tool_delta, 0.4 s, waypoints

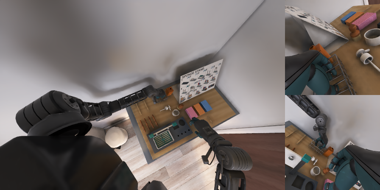R 305 588 39, 14 99 9, -28 -4 96, 35, tips 15 22 124, 24 71 125, 6 72 125, -10 40 66. L 160 828 324, 0 100 -1, -91 0 -42, 20, tips 14 -29 123, 24 -67 125, 6 -62 124, -10 -40 61. Base. Camera 888, 0 92 39, 100 0 0

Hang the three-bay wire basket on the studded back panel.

R500500500500500500499t500500500i500500500m500500500r500500500 L500500484500500500485t502490498i499510498m500501500r500499495 B500500500
